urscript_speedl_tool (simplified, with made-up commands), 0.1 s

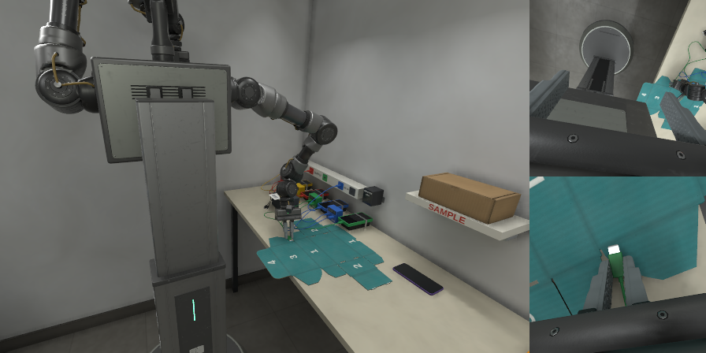R 126 635 1056, 7 95 -31, -98 0 -22, 15. L -339 14 1075, 0 100 0, 90 0 44, 110. Base. Camera 653, 1 32 95, 100 -3 0

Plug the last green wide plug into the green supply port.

right: speedl(in_tool([0.026, 0.007, -0.088, 0.00, 0.00, 0.00]), a=5)
right: rq_move(254)
left: speedl(in_tool([0.000, 0.000, 0.000, 0.00, 0.00, 0.00]), a=5)
left: rq_move(0)
set_base([0.000, 0.000, 0.00])
